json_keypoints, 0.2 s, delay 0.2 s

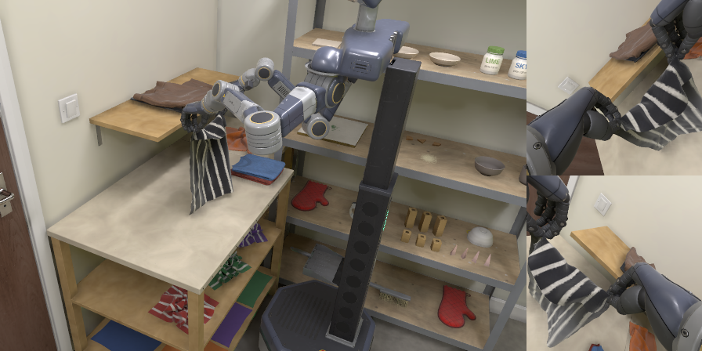R 511 49 1175, 20 5 -98, 95 22 21, 0, tips 14 41 124, 22 50 125, 6 44 123, -13 47 122, -27 49 109. L 509 237 1173, 19 -6 -98, -94 29 -20, 0, tips 15 -43 122, 21 -56 125, 5 -56 124, -12 -52 122, -28 -55 109. Base. Camera -242 1466 1837, 32 -80 -50, -91 -41 7
{"right": {"points": [487.2, 43.0, 1292.5, 501.8, 46.4, 1173.0, 520.9, 50.7, 1177.2], "thumb": [14.4, 40.6, 124.0], "index": [22.2, 49.5, 125.4], "middle": [6.2, 44.0, 123.3], "ring": [-12.8, 46.5, 122.0], "little": [-27.3, 48.9, 109.4]}, "left": {"points": [486.2, 244.2, 1291.1, 499.5, 239.9, 1171.5, 518.2, 234.1, 1175.4], "thumb": [15.5, -42.8, 122.2], "index": [21.1, -55.8, 124.5], "middle": [4.6, -56.0, 124.1], "ring": [-12.3, -52.4, 121.8], "little": [-27.5, -55.0, 109.3]}, "base": [0.0, 0.0, 0.000]}

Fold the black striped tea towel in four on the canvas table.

{"right": {"points": [487.2, 42.9, 1292.6, 501.8, 46.4, 1173.1, 520.9, 50.7, 1177.2], "thumb": [20.4, 76.8, 103.6], "index": [18.0, 26.5, 113.4], "middle": [5.4, 37.1, 119.3], "little": [-27.2, 48.8, 109.4]}, "left": {"points": [486.0, 244.1, 1291.2, 499.4, 239.8, 1171.6, 518.1, 234.0, 1175.6], "thumb": [15.5, -46.0, 120.7], "index": [20.8, -52.5, 123.4], "middle": [4.2, -56.0, 124.3], "ring": [-12.4, -53.2, 121.8], "little": [-27.5, -54.9, 109.3]}, "base": [-0.1, -0.2, 0.000]}
